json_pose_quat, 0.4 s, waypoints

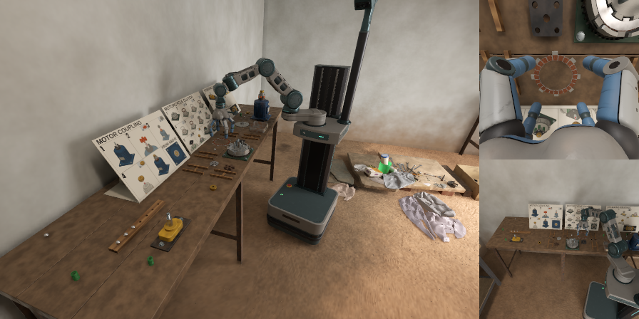R 496 -435 74, 0 0 -100, 87 -49 0, 114, tips 0 -66 157, 66 0 157, 0 66 158, -66 0 158. Base. Camera 1524 419 617, -72 -50 -49, -57 82 -1
{"arm": {"position": [0.496, -0.435, 0.074], "rotation": [0.001, -0.863, -0.505, -0.001], "gripper": 0.114, "thumb": [0.000, -0.066, 0.157], "index": [0.066, 0.000, 0.157], "middle": [0.000, 0.066, 0.158], "ring": [-0.066, 0.000, 0.158]}, "base": [0.000, 0.000, 0.000]}

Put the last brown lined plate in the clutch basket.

{"arm": {"position": [0.491, -0.445, 0.066], "rotation": [-0.002, -0.862, -0.506, -0.001], "index": [0.067, 0.000, 0.157], "middle": [0.000, 0.067, 0.158], "ring": [-0.066, 0.000, 0.157]}}
